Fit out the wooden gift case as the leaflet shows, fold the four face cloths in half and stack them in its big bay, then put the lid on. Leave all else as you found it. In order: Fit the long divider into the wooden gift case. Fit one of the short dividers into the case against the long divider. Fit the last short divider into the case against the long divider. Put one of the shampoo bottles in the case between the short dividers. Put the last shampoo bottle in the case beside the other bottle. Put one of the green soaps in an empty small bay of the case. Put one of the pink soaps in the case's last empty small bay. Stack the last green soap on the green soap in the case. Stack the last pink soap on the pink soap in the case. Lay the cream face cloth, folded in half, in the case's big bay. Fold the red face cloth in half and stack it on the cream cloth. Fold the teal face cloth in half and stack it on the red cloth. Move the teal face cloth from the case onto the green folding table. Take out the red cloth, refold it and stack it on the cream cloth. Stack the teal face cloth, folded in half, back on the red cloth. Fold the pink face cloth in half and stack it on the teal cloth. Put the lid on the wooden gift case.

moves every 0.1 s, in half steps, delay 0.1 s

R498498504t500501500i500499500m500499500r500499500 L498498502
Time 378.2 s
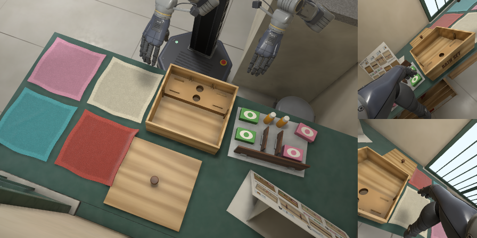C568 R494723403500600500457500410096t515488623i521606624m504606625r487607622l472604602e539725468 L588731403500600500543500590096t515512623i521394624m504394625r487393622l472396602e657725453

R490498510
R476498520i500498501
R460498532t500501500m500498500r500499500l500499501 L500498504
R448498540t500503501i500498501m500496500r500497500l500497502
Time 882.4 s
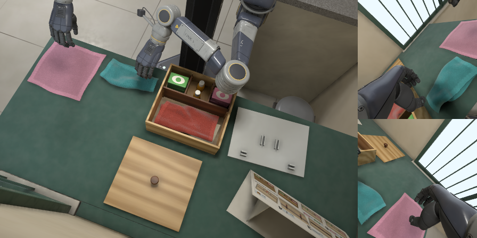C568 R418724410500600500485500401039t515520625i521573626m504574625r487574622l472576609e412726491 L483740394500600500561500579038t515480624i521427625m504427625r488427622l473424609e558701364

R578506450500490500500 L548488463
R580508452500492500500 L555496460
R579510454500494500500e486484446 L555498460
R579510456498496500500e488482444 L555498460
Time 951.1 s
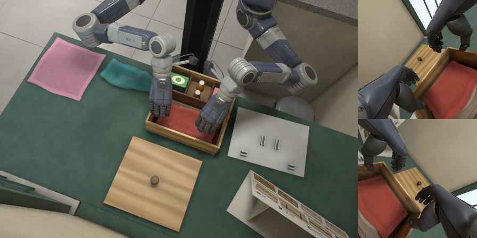C568 R501736353500600498501498400050t515514624i521579625m504579625r487580622l472582609e432709412 L538736340500600498563501578050t515486625i521421625m504421625r488421622l472418610e623719377

hold
hold
hold
R485500508 L487500509
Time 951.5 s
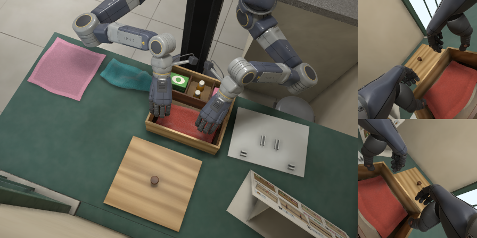C568 R501736353500600498501498400050t515514624i521579625m504579625r487580622l472582609e432709412 L538736340500600498563502578050t515486625i521421625m504421625r488421622l472418610e623719377

R470502517 L472500517l500501500
R457500526502500500500 L457500524500502500500e474488479
R451498529502502500500t500501500 L449500529t500499500i500501500
R444498534 L442498532502502500500
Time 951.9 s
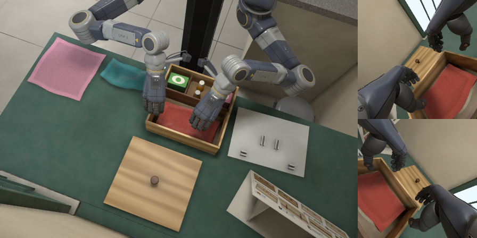C568 R492736357499600499501499400049t515515624i521579625m504579625r487580622l472582609e426711418 L529737344500600498564501577050t515486625i521421625m504421625r488421622l473419610e618718373

R438500537500502500500t500502500i500499500r500499500l500499500e456510556 L436498533t500498500m500501500r500501500
R431498539t500501500m500499500e455510564 L432498535500502500500t500499500
R429498541502502500500m499500500e459514566 L429498539t500499500l500501500
R429498541502502500500m500499500e462516568 L429498539500502500500
